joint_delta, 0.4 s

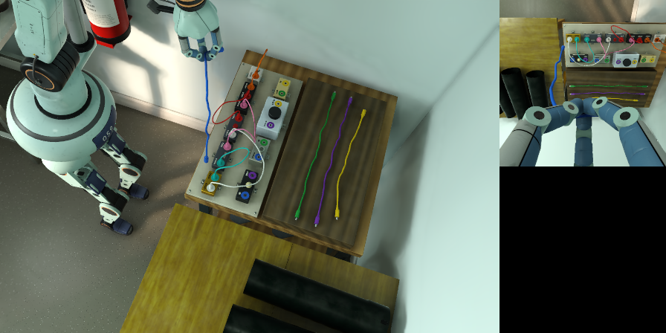R joints 0 3 67 0 96 -60, 438 1 1398, 14 1 -99, 49 87 8, 0, tips 0 -5 147, 5 3 147, -6 5 148. Torso joints 309. Base. Camera 678 -601 2196, -7 43 -90, 95 31 8

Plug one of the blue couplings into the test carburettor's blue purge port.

R500500500500500500530t500522485i473484477m529482475 B504503500
